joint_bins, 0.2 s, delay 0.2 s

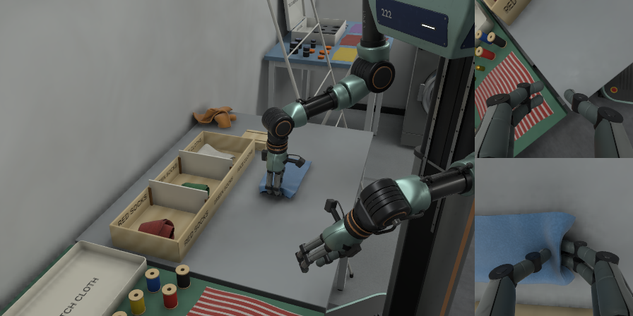R joints -14 -3 91 -7 -81 -46, 311 -237 18, -6 -7 -100, 68 73 -9, 11, tips 0 -12 141, 12 16 143, -12 15 144. L joints -12 5 99 32 -67 -5, 426 170 106, 33 -41 -85, -94 -8 -33, 30, tips 0 24 146, 12 -23 147, -12 -23 147. Torso joints 940. Base. Camera 854 811 800, -32 -81 -50, -93 37 -1

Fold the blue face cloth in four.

128 128 127 127 127 128 0 128 129 128 128 128 128 128 127 128 128 128 128 128 128 128 60 128 128 128 128 128 128 128 128 128 128 128 128 128
